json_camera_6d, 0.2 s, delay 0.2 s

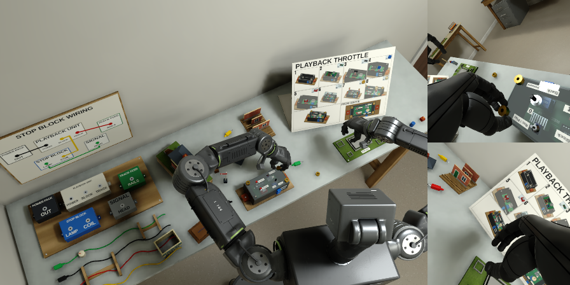R 499 -24 1459, -2 49 87, -49 -77 42, 24, tips 12 21 104, 20 58 106, 5 58 105, -8 34 56, -18 33 50. L 241 92 1474, -4 49 87, -100 -2 -3, 15, tips 13 -25 105, 21 -51 105, 5 -54 105, -8 -36 47, -18 -35 43. Base. Camera 2256, 2 -49 -87
{"right": {"position": [0.499, -0.024, 1.459], "rotation": [-0.872, 0.419, -0.251, -0.489, -0.766, 0.417], "gripper": 0.024, "thumb": [0.012, 0.021, 0.104], "index": [0.020, 0.058, 0.106], "middle": [0.005, 0.058, 0.105], "ring": [-0.008, 0.034, 0.056], "little": [-0.018, 0.033, 0.050]}, "left": {"position": [0.241, 0.092, 1.474], "rotation": [-0.004, 0.873, -0.487, -0.999, -0.024, -0.035], "gripper": 0.015, "thumb": [0.013, -0.025, 0.105], "index": [0.021, -0.051, 0.105], "middle": [0.005, -0.054, 0.105], "ring": [-0.008, -0.036, 0.047], "little": [-0.018, -0.035, 0.043]}, "base": [0.000, 0.000, 0.000]}

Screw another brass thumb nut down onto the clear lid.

{"right": {"position": [0.499, -0.024, 1.460], "rotation": [-0.872, 0.419, -0.252, -0.488, -0.767, 0.417], "gripper": 0.025, "thumb": [0.012, 0.021, 0.104], "index": [0.020, 0.058, 0.106], "middle": [0.005, 0.057, 0.105], "ring": [-0.008, 0.034, 0.055], "little": [-0.017, 0.033, 0.050]}, "left": {"position": [0.241, 0.091, 1.473], "rotation": [0.524, 0.750, -0.404, -0.851, 0.448, -0.273], "gripper": 0.017, "thumb": [0.013, -0.023, 0.104], "index": [0.021, -0.053, 0.105], "middle": [0.005, -0.054, 0.105], "ring": [-0.008, -0.036, 0.048], "little": [-0.018, -0.034, 0.043]}, "base": [0.000, 0.000, 0.000]}
